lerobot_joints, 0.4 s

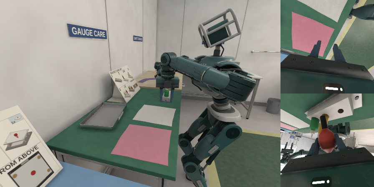R joints 104 76 -112 99 -38 95 48, 332 -299 991, -45 63 -63, -57 -75 -35, 48. L joints 114 76 -95 119 -76 102 -45, 360 331 1051, 1 -1 -100, -100 0 -1, 41. Torso joints 374. Base. Camera 398 1014 1324, 14 -93 -33, -99 -14 -1
{"right_j1.pos": 104.0, "right_j2.pos": 75.6, "right_j3.pos": -111.7, "right_j4.pos": 98.6, "right_j5.pos": -38.3, "right_j6.pos": 94.9, "right_j7.pos": 48.5, "right_grip.pos": 43, "left_j1.pos": 113.9, "left_j2.pos": 75.6, "left_j3.pos": -94.9, "left_j4.pos": 119.2, "left_j5.pos": -75.8, "left_j6.pos": 102.4, "left_j7.pos": -45.2, "left_grip.pos": 37, "t1.pos": 374.4, "forward.pos": 0.0, "left.pos": 0.0, "turn_left.pos": 0.0}

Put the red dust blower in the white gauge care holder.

{"right_j1.pos": 104.5, "right_j2.pos": 81.1, "right_j3.pos": -112.8, "right_j4.pos": 100.9, "right_j5.pos": -37.5, "right_j6.pos": 94.8, "right_j7.pos": 64.2, "right_grip.pos": 34, "left_j1.pos": 113.9, "left_j2.pos": 75.6, "left_j3.pos": -94.9, "left_j4.pos": 119.2, "left_j5.pos": -75.8, "left_j6.pos": 102.4, "left_j7.pos": -45.2, "left_grip.pos": 37, "t1.pos": 374.4, "forward.pos": -0.1, "left.pos": 0.0, "turn_left.pos": 0.0}
